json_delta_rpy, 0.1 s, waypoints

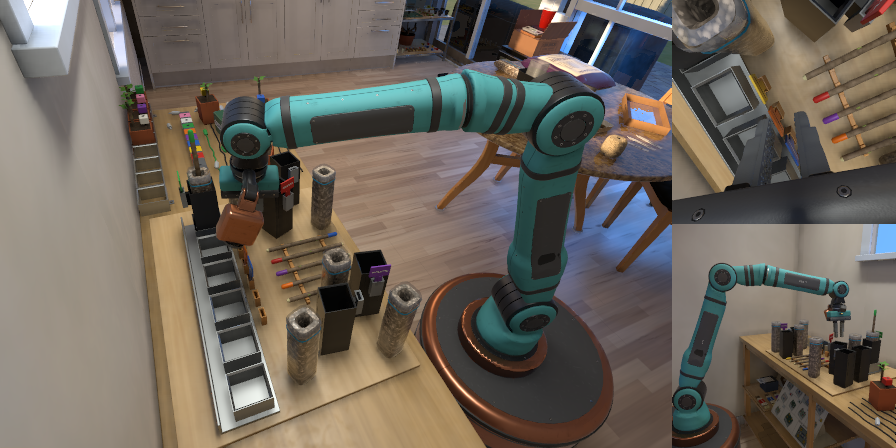R 803 -9 936, 5 -13 -99, -99 -13 -3, 20. Camera 696 626 1490, -9 -74 -67, -100 5 8

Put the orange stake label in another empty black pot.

{"arm": {"position": {"x": 19.1, "y": 21.1, "z": -26.0}, "rotation": {"roll": -1.9, "pitch": 0.1, "yaw": 12.0}}}
